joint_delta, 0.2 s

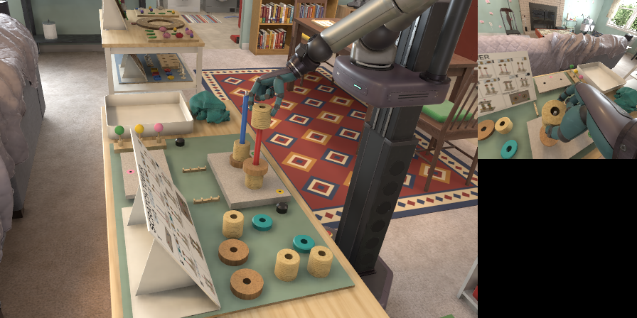R joints -74 55 -64 139 -29 -32 122, 453 71 307, 31 35 -88, 74 -67 0, 34, tips 15 12 124, 15 79 125, 6 45 62, -10 42 56, -22 42 51. Torso joints 859. Base. Camera 881 1063 773, -30 -81 -51, -95 31 8

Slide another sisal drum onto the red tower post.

R529637576478607425513485t501514499i501487499m500500500r500499501l500500500 B500500500
